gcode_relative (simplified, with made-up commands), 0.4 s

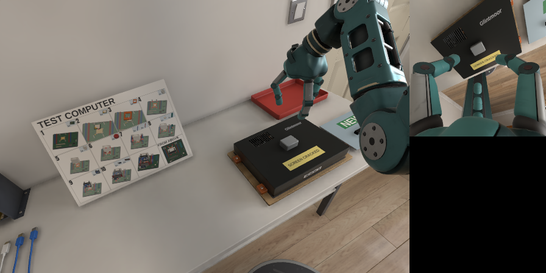R 404 159 220, 0 0 -100, -21 -98 0, 77, tips 0 -47 152, 41 23 152, -41 23 152. Base. Camera -114 183 559, 65 36 -67, 37 -92 -13

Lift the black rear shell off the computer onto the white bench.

G91 G1 X0.2 Y0.3 Z-24.1 A0.0 B0.0 C0.0 S77.2
